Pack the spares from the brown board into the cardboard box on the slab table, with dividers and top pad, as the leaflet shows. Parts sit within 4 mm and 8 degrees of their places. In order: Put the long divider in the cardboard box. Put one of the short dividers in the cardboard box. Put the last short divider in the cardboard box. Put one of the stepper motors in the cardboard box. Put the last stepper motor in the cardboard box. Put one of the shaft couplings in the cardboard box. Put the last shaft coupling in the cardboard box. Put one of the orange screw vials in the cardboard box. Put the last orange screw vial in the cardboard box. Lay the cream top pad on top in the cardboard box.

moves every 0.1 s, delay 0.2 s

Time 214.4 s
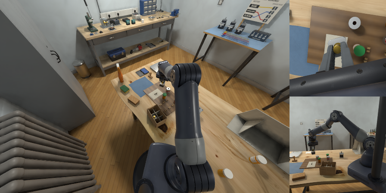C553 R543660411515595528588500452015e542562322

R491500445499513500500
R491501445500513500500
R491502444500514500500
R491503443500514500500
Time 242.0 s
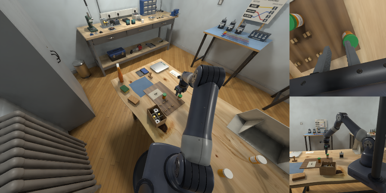C553 R578678391501599510587494549027e564565322

R458491471506500500500
R458492470504500500500
R458493470500500501500
R457494469496500501500
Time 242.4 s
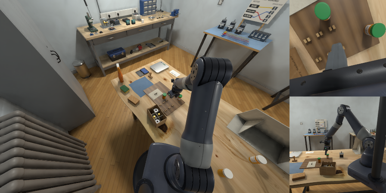C553 R560674379502597524587487547000e554551312

R458496468491501501500
R459497467487501501500
R461500468486500502500
R465503472487500502500
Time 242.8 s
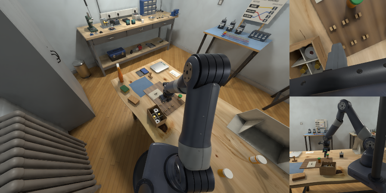C553 R544672368502598521587488547000e545545306

R477512481491500501500
R489520491495500501500
R498524497
R500524499
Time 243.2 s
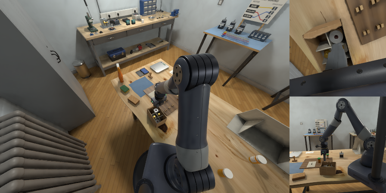C553 R527674355500600502588499548000e537546306

R501521499500500500500
R501517499
R501512499
R500508499
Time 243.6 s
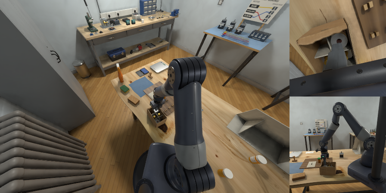C553 R526684354500600500588500548000e535552312

R500504500
hold
hold
hold
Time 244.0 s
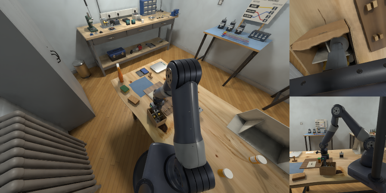C553 R526689354500600500588500548000e535555315

hold
hold
R502500499
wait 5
R500501499
hold
hold
hold
hold
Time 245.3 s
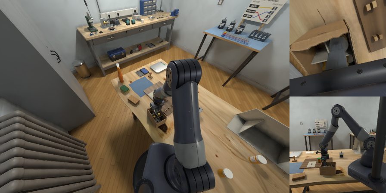C553 R527689354500600500588500548000e535555315

hold
R501501499
R501501500
R501501501
R501502502
R501501502
R502501502
R502501502
hold
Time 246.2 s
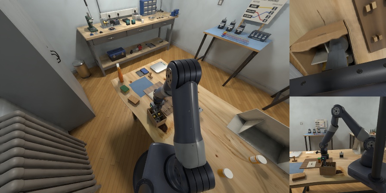C553 R527689355500600500588500548000e535555315

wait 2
R501499499
R501496499
R501490499
R500483499
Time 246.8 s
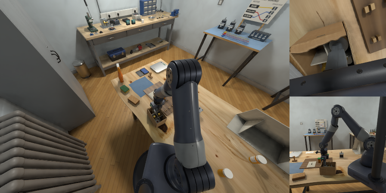C553 R527689355500600500588500548000e535556315

R500474499
R500468499
R501470499
R501476499
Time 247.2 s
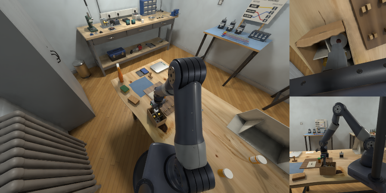C553 R527682355500600500588500548000e536551311

R501487499
hold
hold
hold
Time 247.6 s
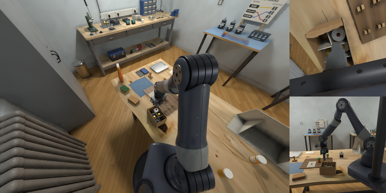C553 R527672355500600500588500548000e537545305

hold
R506499511503500500540
R512499524507500501540
R518499535509500501540
R521499542509500501540
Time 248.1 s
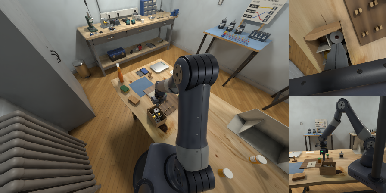C553 R529672359500600503588499548005e538546305

R522499544506500500500
R523500543
R523502542496499499500
R523505540492499499500
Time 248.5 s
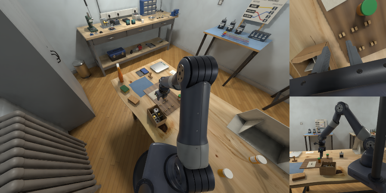C553 R537672377499599513588495548041e542550311

R522512538492500499500
R519517533493500500500
R513517524496500500500
R509514515
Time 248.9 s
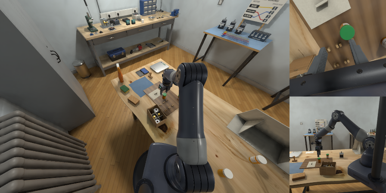C553 R546676394500600502587499549049e547564323

R505507507
hold
hold
hold
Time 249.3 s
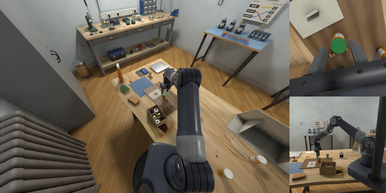C553 R550681400500600500587500549049e549574329

R500509499
R500517499
R500516499
R500509499500500500500
hold
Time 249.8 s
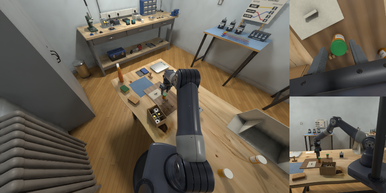C553 R550685400500600500587500549049e549577331

hold
hold
R500499499500500500460
R500499499500500500460
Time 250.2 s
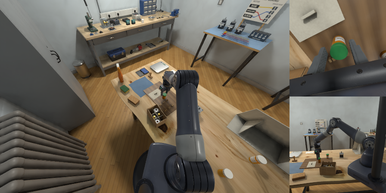C553 R549687400500600500587500549049e549578331

R501499499500500500460
R501499499500500500463
hold
hold
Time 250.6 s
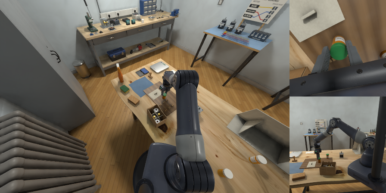C553 R549687400500600499587500549036e549578331

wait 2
R500490499
R500479499
R500465499
R500456498
R499451491500498500500
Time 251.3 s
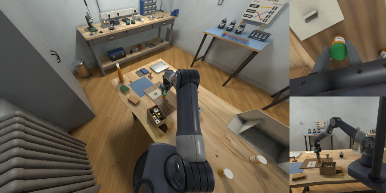C553 R549683400500600500587500549036e549576330

R497454482500494500500
R494468467500490500500
R492483455499486500500
R490493448499483500500
